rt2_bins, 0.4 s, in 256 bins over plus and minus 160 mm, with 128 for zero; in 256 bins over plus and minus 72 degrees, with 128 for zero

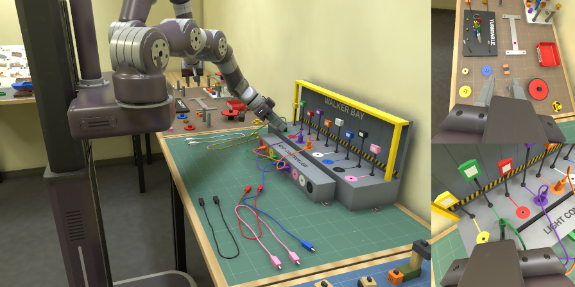R 583 121 97, 69 -32 -65, -43 -90 -1, 12. L 344 559 187, 16 60 -78, 97 -23 3, 36. Base. Camera -2 -980 531, 26 89 -38, 96 -28 -1

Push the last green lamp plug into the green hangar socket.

0 128 128 130 128 128 128 255 128 128 128 128 128 128 158 128 128 128
